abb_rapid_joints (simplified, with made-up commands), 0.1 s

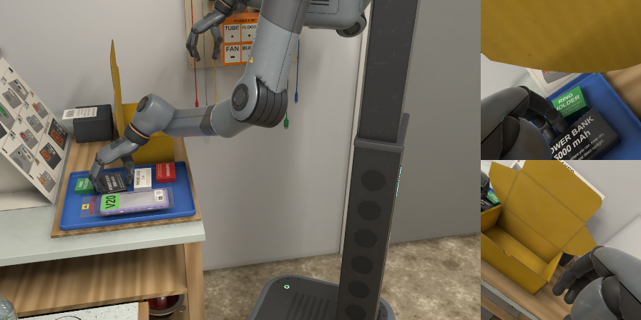R joints -9 32 -19 133 27 -73 3, 446 -173 1042, 0 1 -100, 85 52 0, 36, tips 16 21 124, 26 73 125, 6 73 124, -15 73 121. L joints 1 27 -37 83 -20 -61 90, 509 284 831, 5 4 -100, -77 -63 -7, 48, tips 17 -13 124, 26 -78 124, 6 -77 124, -15 -75 121. Torso joints 848. Base. Camera -192 1213 1490, 31 -82 -47, -94 -35 -1
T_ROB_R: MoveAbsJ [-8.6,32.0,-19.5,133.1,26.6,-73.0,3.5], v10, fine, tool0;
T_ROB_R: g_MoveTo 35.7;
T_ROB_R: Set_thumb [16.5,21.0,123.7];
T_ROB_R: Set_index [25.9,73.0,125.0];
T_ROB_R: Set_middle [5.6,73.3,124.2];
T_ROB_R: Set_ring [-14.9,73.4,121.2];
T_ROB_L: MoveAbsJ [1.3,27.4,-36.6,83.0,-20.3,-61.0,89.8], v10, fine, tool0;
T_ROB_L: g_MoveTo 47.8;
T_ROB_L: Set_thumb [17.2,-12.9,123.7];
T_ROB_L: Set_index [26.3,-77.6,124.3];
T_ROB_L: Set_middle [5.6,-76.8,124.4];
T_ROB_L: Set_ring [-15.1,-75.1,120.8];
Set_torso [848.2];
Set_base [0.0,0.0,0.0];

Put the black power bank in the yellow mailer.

T_ROB_R: g_MoveTo 35.6;
T_ROB_R: Set_thumb [16.6,20.8,123.7];
T_ROB_R: Set_index [25.5,72.5,125.0];
T_ROB_R: Set_middle [5.6,73.3,124.7];
T_ROB_R: Set_ring [-15.4,73.9,121.2];
T_ROB_L: MoveAbsJ [1.3,27.4,-36.6,83.2,-20.4,-61.2,89.8], v10, fine, tool0;
T_ROB_L: g_MoveTo 32.8;
T_ROB_L: Set_thumb [18.1,-26.4,121.6];
T_ROB_L: Set_index [25.4,-70.6,123.3];
T_ROB_L: Set_middle [5.6,-72.0,123.4];
T_ROB_L: Set_ring [-15.1,-72.4,120.3];
